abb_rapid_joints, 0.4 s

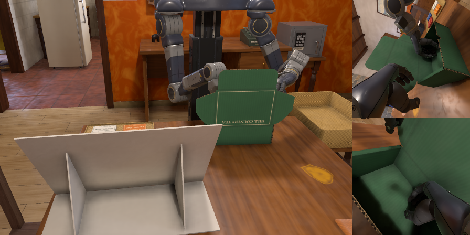R joints -22 23 -2 96 -3 -88 8, 485 -28 778, -10 -2 -99, 96 27 -10, 20, tips 14 30 125, 21 64 124, 4 65 124, -13 66 122, -28 69 109. L joints 72 29 -72 113 60 -62 -63, 498 155 876, 60 -7 -80, -30 90 -31, 46, tips 14 -17 124, 21 -77 125, 4 -78 125, -12 -78 122, -27 -80 109. Torso joints 499. Base. Camera 1436 -324 1304, -90 10 -43, 11 99 0
T_ROB_R: MoveAbsJ [-22.3,22.6,-1.5,96.0,-3.1,-87.7,7.6], vmax, fine, tool0;
T_ROB_R: g_MoveTo 19.6;
T_ROB_R: Set_thumb [14.4,29.6,124.9];
T_ROB_R: Set_index [20.6,63.8,123.9];
T_ROB_R: Set_middle [4.1,64.6,124.2];
T_ROB_R: Set_ring [-12.7,66.2,121.6];
T_ROB_R: Set_little [-27.8,69.2,109.4];
T_ROB_L: MoveAbsJ [71.9,29.2,-71.7,113.1,60.3,-61.9,-63.5], vmax, fine, tool0;
T_ROB_L: g_MoveTo 45.8;
T_ROB_L: Set_thumb [14.4,-16.7,124.0];
T_ROB_L: Set_index [21.2,-77.5,125.0];
T_ROB_L: Set_middle [4.5,-77.5,125.2];
T_ROB_L: Set_ring [-12.2,-77.9,121.9];
T_ROB_L: Set_little [-27.5,-79.7,108.9];
Set_torso [498.9];
Set_base [0.0,0.0,0.0];

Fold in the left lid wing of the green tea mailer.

T_ROB_R: MoveAbsJ [-23.6,27.3,-1.3,89.6,-3.8,-93.6,12.1], vmax, fine, tool0;
T_ROB_R: g_MoveTo 26.1;
T_ROB_R: Set_thumb [14.6,27.6,123.9];
T_ROB_R: Set_index [20.9,69.1,126.1];
T_ROB_R: Set_middle [4.1,68.0,126.2];
T_ROB_R: Set_ring [-12.9,67.3,121.8];
T_ROB_R: Set_little [-27.0,69.0,108.7];
T_ROB_L: MoveAbsJ [73.1,29.4,-65.7,112.3,62.3,-64.8,-50.2], vmax, fine, tool0;
T_ROB_L: g_MoveTo 45.6;
T_ROB_L: Set_thumb [14.5,-16.4,124.0];
T_ROB_L: Set_index [21.2,-77.6,124.9];
T_ROB_L: Set_middle [4.5,-77.6,125.1];
T_ROB_L: Set_ring [-12.2,-78.0,121.9];
T_ROB_L: Set_little [-27.5,-79.9,108.9];
Set_base [-0.1,0.2,0.0];
